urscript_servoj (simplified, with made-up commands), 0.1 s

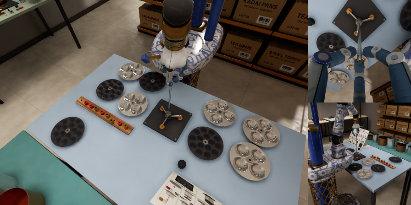R joints -7 10 21 113 -4 58 -164, 407 164 1077, -1 0 -100, -97 -22 1, 14, tips 0 -15 146, 13 8 147, -13 7 146. Torso joints 585. Base. Camera 783 338 1515, -48 -33 -82, -53 85 -3
servoj([-0.1164, 0.1825, 0.3598, 1.9640, -0.0730, 1.0178, -2.8582])
rq_move(231)
set_thumb([0.000, -0.015, 0.146])
set_index([0.013, 0.008, 0.147])
set_middle([-0.013, 0.007, 0.146])
set_torso([0.585])
set_base([0.000, 0.000, 0.0000])

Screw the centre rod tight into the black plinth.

servoj([-0.1223, 0.1806, 0.3534, 1.9669, -0.0705, 1.0162, -2.7999])
rq_move(246)
set_thumb([0.000, -0.010, 0.146])
set_index([0.009, 0.005, 0.147])
set_middle([-0.009, 0.006, 0.146])
set_base([0.000, 0.000, -0.0001])
